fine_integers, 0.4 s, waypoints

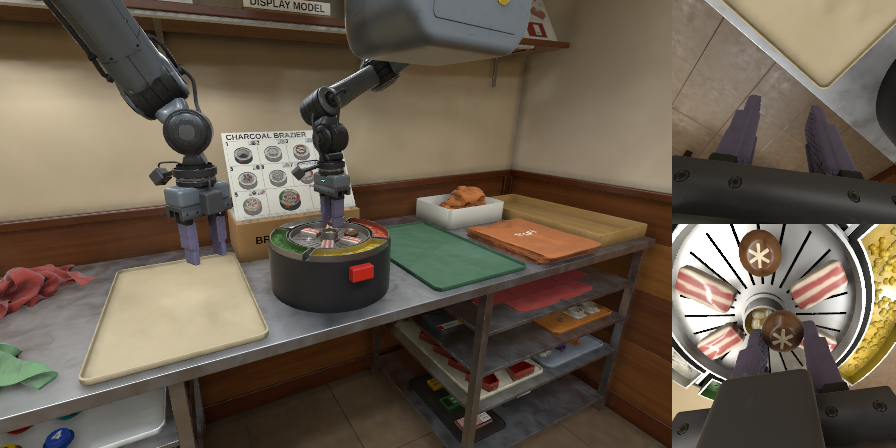R 249 53 186, 0 0 -100, -100 1 0, 36. L 150 400 217, 0 0 -100, 31 -95 0, 44. Base. Camera -453 550 448, 77 -56 -30, -59 -81 -1
24927,5306,18636,22099,-22272,22,3601,14976,39994,21740,31022,4941,-46,4354,0,0,0

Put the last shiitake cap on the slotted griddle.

27905,11790,15956,23146,-21281,-28,3126,14977,40001,21764,31004,5118,-32,4353,3,59,-3
